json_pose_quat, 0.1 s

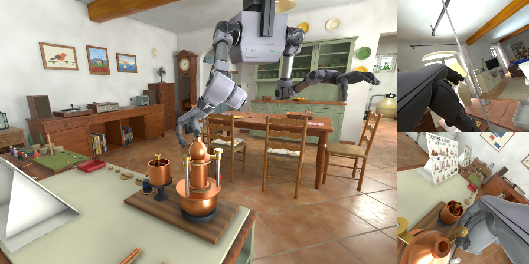R 496 -521 261, 1 0 -100, -67 -75 0, 21, tips 11 28 124, 22 63 126, 5 65 125, -12 42 57, -27 38 52. L 457 248 426, 66 -26 -71, -75 -13 -65, 96, tips 15 12 123, 26 -105 124, 5 -106 125, -16 -106 122, -40 -102 103. Base. Camera 1130 -641 467, -94 23 -25, 24 97 -1
{"right": {"position": [0.496, -0.521, 0.261], "rotation": [0.001, -0.934, 0.356, -0.005], "gripper": 0.021, "thumb": [0.011, 0.028, 0.124], "index": [0.022, 0.063, 0.126], "middle": [0.005, 0.065, 0.125], "ring": [-0.012, 0.042, 0.057], "little": [-0.027, 0.038, 0.052]}, "left": {"position": [0.457, 0.248, 0.426], "rotation": [0.147, -0.663, 0.643, -0.355], "gripper": 0.096, "thumb": [0.015, 0.012, 0.123], "index": [0.026, -0.105, 0.124], "middle": [0.005, -0.106, 0.125], "ring": [-0.016, -0.106, 0.122], "little": [-0.040, -0.102, 0.103]}, "base": [0.000, 0.000, 0.000]}

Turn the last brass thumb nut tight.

{"right": {"position": [0.494, -0.519, 0.261], "rotation": [0.000, -0.916, 0.401, -0.001], "thumb": [0.014, 0.029, 0.124], "index": [0.022, 0.064, 0.126], "middle": [0.005, 0.066, 0.125], "ring": [-0.012, 0.041, 0.058], "little": [-0.027, 0.038, 0.053]}, "left": {"position": [0.457, 0.249, 0.426], "rotation": [0.146, -0.663, 0.643, -0.354]}}
